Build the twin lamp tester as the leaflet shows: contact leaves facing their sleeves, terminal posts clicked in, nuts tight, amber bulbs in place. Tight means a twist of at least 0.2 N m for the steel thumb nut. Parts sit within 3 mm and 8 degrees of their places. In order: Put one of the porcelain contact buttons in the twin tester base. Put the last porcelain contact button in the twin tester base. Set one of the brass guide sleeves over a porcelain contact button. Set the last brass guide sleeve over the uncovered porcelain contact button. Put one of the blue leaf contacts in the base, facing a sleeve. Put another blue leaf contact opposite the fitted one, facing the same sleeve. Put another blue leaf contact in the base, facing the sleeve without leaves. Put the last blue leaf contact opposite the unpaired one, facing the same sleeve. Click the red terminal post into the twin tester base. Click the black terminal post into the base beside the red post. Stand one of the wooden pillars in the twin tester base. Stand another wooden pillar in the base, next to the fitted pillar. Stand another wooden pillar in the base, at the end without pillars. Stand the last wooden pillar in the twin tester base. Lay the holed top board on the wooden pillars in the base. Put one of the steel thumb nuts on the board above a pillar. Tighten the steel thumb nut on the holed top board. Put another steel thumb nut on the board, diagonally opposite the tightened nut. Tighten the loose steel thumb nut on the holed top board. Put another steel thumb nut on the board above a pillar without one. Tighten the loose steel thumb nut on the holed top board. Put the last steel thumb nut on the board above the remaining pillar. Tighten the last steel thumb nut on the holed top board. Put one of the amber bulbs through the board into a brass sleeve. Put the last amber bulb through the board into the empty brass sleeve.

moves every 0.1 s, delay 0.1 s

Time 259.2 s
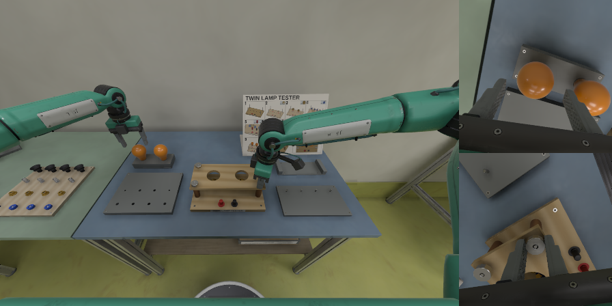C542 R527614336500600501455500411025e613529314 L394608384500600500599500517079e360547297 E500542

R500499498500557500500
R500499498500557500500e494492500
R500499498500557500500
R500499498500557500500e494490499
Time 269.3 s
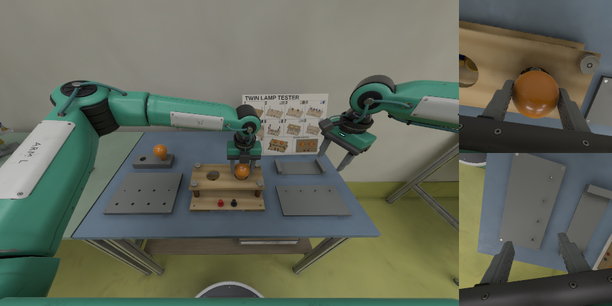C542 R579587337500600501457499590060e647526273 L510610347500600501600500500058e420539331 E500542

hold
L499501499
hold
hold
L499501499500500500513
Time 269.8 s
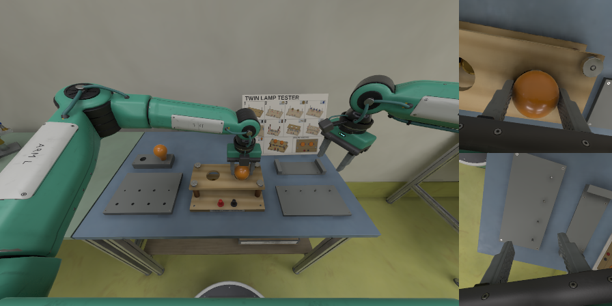C542 R579587337500600501457499590060e647526273 L510612348500600501600500500058e421540331 E500542

hold
hold
L499499499
L499493499
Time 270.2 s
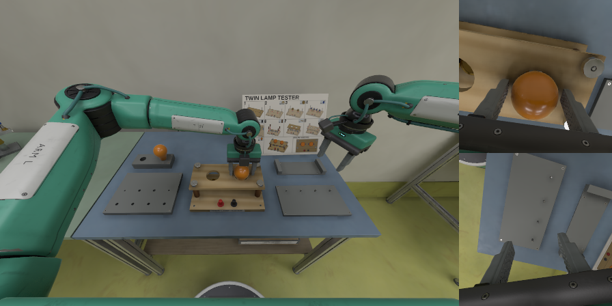C542 R579588337500600500457500590060e647526273 L510613348500600501600500500071e421540331 E500542

L499483499
L498471499
L498460499e498479495
L492454501e493477493
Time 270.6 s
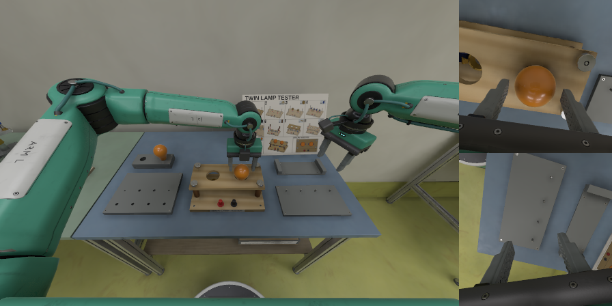C542 R579588337500600501457500590060e647526273 L510603347500600501600500500071e420535330 E500542

L483452506e486478491
L469462511e475485490
L457477517e466493489
L449493519500499500503
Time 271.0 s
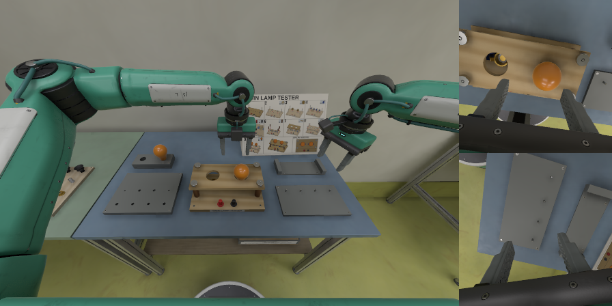C542 R579588337500600501457499590060e647526273 L501588351500600501600500500071e413528327 E500542

L446503520
L447507520500500500500
L447508520
L447507520e467509486
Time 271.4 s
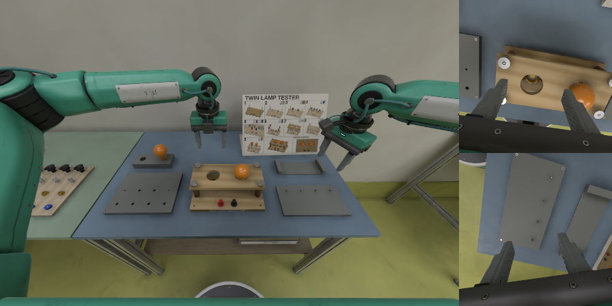C542 R579587337500600501457499590060e647526273 L480589360500600501600500501074e397530322 E500542

L447507520e470508486
L448507520e472509486
L447507520e474510486
L447507520500500500503e476511486
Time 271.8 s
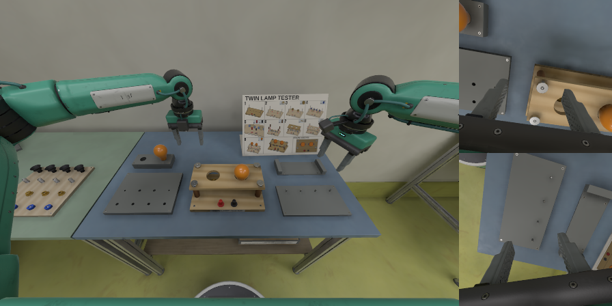C542 R579588337500600501457499590060e647526273 L455593369500600501600500501074e380535314 E500542

L447507520e479510487
L447508520e482509488
L447507520
L450511519
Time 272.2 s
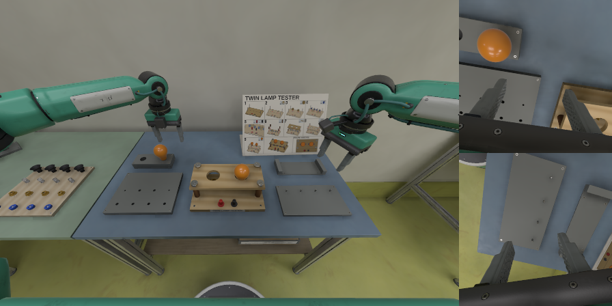C542 R579587337500600501457500590060e647526273 L433596378500600500600500500077e372539308 E500542

L454517518
L465523513
L481524507
L494519502
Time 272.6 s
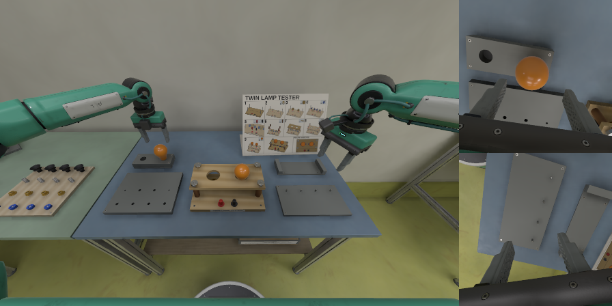C542 R580587337500600501457500590060e648526273 L419605384500600500600500501077e368545306 E500542

L500509499
hold
hold
hold
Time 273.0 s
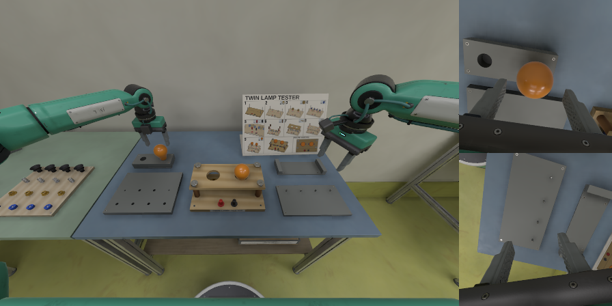C542 R579587337500600501457500590060e647526273 L419607384500600500600500501077e368546306 E500542

L499505499
L499512499
L500519499
L500521499e503506504
L500519499
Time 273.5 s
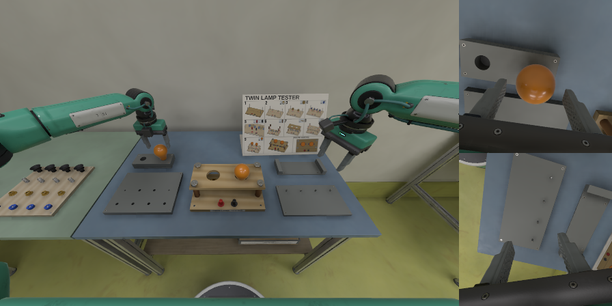C542 R579587337500600501457500590060e647526273 L418612384500600501600500501077e368548306 E500542

L500513499
L500506499
L500501499
hold
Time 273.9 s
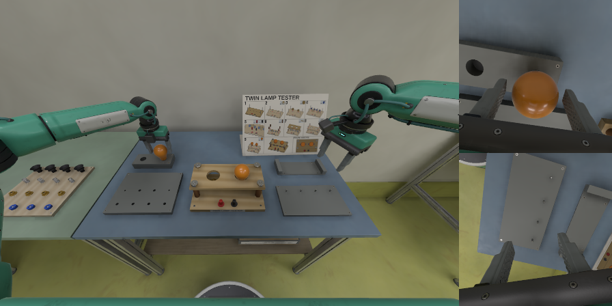C542 R579587337500600501457500590060e647526273 L419618384500600501600500501077e368549307 E500542

L500499499500500500476
hold
hold
hold
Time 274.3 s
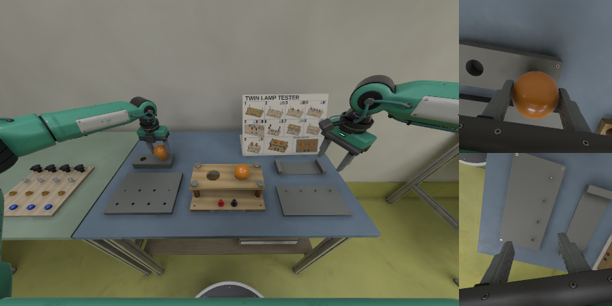C542 R579587337500600501457500590060e647526273 L419618384500600500600500501058e368549307 E500542

hold
L500499499500500500493
L500499499500500500504
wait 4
L500489499
L500478499
L500468499
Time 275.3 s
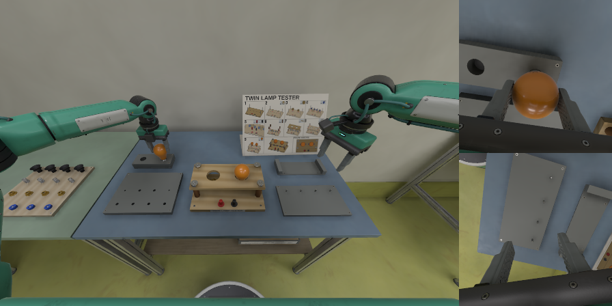C542 R579587337500600500457500590060e647526273 L419614384500600500600500501058e368548306 E500542

L501462497
L508456494
L517454490
L529464482e508481503
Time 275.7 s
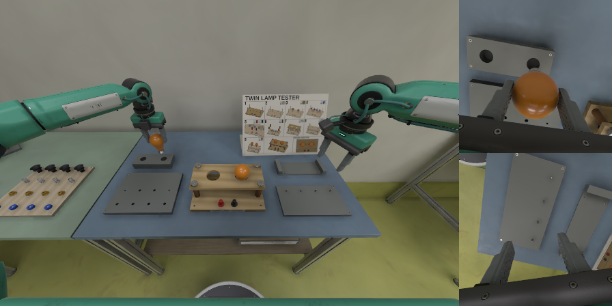C542 R580587337500600501457500590060e648526273 L421600383500600501600500501058e368544305 E500542

L539476476
L544488473
L546495473500500500500
L547499472
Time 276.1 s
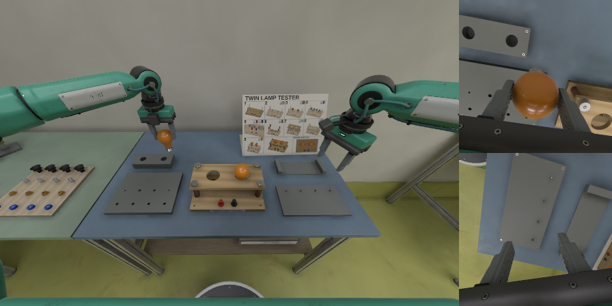C542 R579587337500600501457500590060e647526273 L437591373500600501600500501058e371537307 E500542

L547499472e518493513
L547499472e520491513
L547499472
L547500471
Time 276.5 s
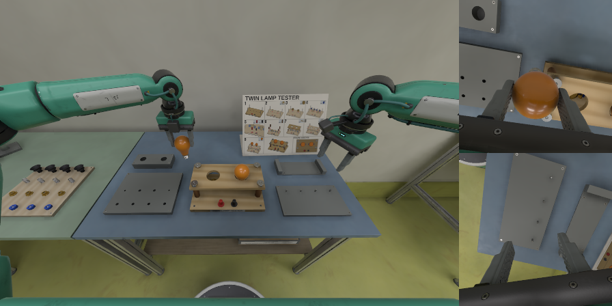C542 R579587337500600500457500590060e647526273 L457591362500600501600500501058e377534311 E500542

L546500472
L546500473
L543502474
L530508481e522498511
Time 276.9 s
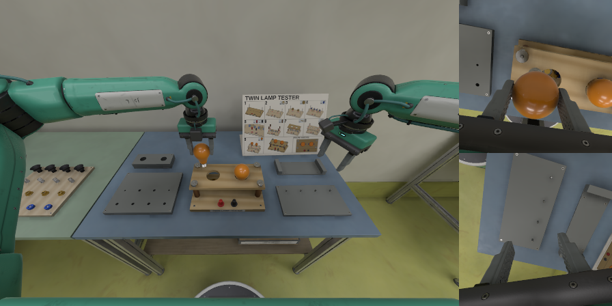C542 R579587337500600501457500590060e647526273 L478592350500600501600500501058e391532319 E500542

L515512489
L504508496
L500503498
hold
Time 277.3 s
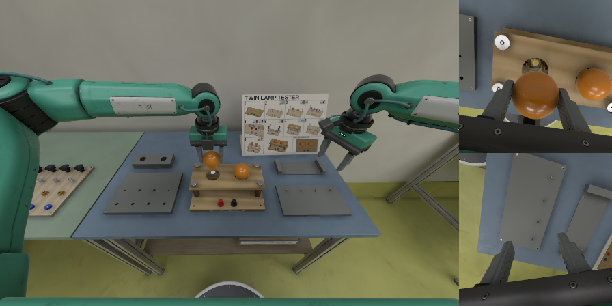C542 R579587337500600500457500590060e647526273 L483595348500600501600500501058e394532321 E500542

hold
L499507499
L499516499
L499523499
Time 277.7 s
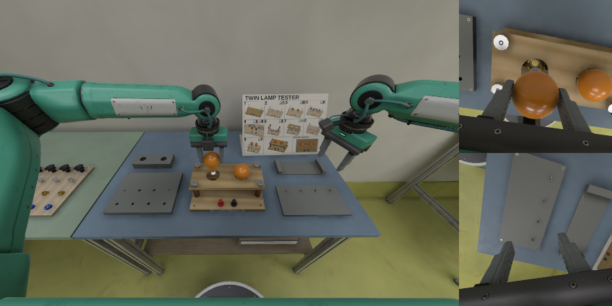C542 R579587337500600501457499590060e647526273 L483598348500600501600500501058e394533321 E500542

L499523498
L499517498
L499510498
L499507499
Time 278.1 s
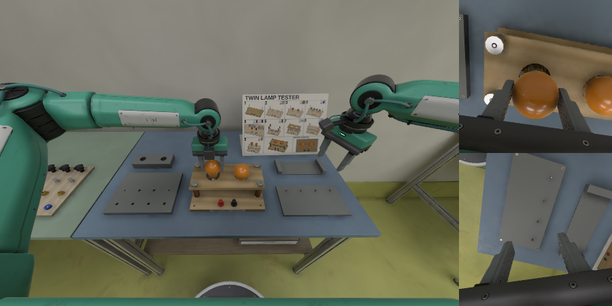C542 R579587337500600501457500590060e647526273 L483606347500600501600500501058e394537322 E500542

L499508499
L499509499
L499510499
L499510499
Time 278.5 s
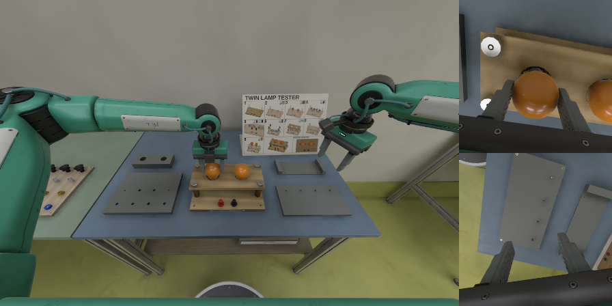C542 R579587337500600501457499590060e647526273 L483610347500600501600500501058e394540323 E500542

L500509499
L500505499
hold
hold
L499501499500500500513
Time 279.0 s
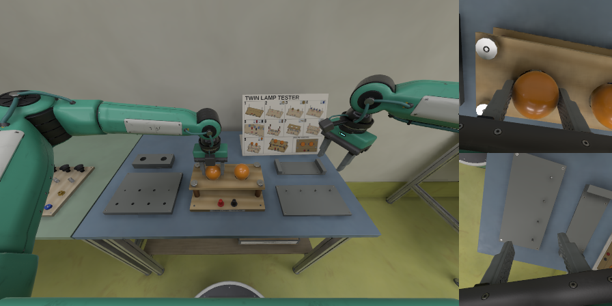C542 R579587337500600501457499590060e647526273 L483612347500600501600500501058e395541324 E500542

hold
hold
hold
L499493499
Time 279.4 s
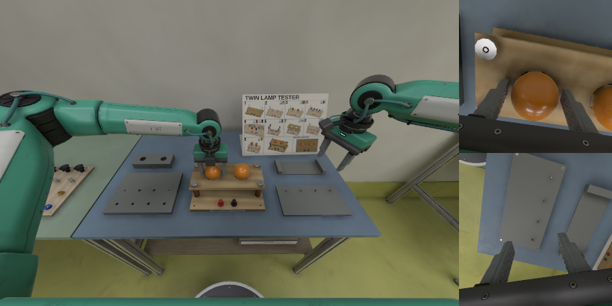C542 R579587337500600500457500590060e647526273 L483613347500600501600500501071e395541323 E500542

L499483499e499490498
L499471499e498484496
L499460499e499480495
L495453498e496479492
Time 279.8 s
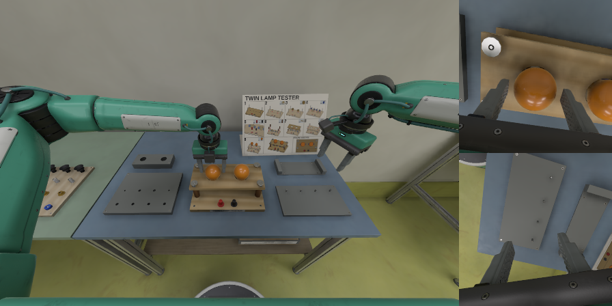C542 R579588337500600501457499590060e647526273 L483607347500600501600500501071e394538322 E500542

L489449496e489478488
L476456491e479483483
L462469485e466490477
L451485481e457500472
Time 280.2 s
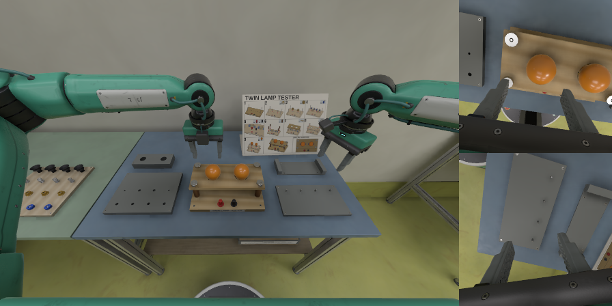C542 R579587337500600501457499590060e647526273 L476586345500600501600500501071e385528315 E500542

L448498481e455507470
L454507483e462511473
L467510488e472511480
L482508493e485507489
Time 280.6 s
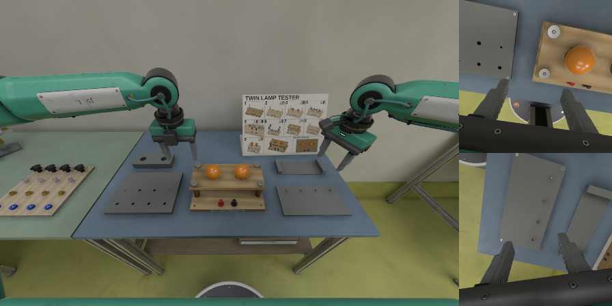C542 R580587337500600501457499590060e648526273 L457586338500600501600500501071e370531303 E500542

L493504496
hold
hold
hold
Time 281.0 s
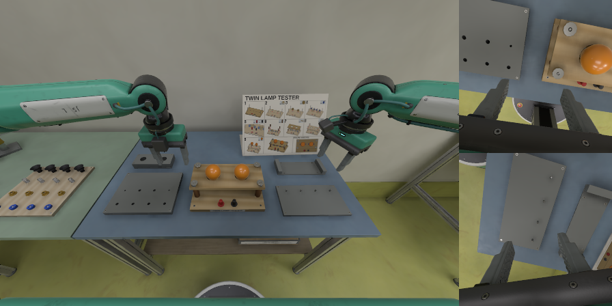C542 R579587337500600500457500590060e647526273 L454587337500600501600500501071e368532302 E500542

hold
hold
hold
hold
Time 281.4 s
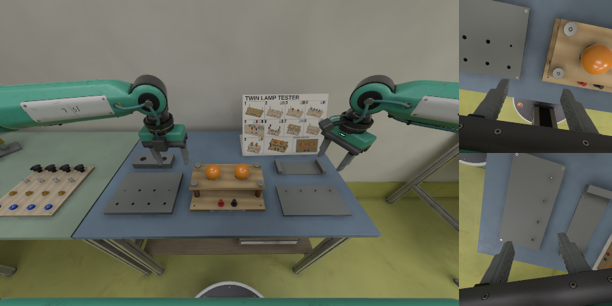C542 R579587337500600501457500590060e647526273 L454587337500600501600500501071e368532302 E500542

hold
hold
hold
hold
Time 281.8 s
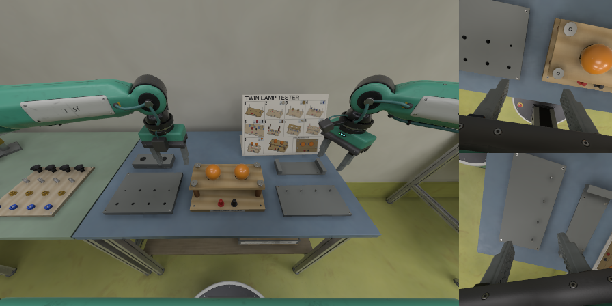C542 R579587337500600501457500590060e647526273 L454587337500600501600500501071e368532302 E500542

done
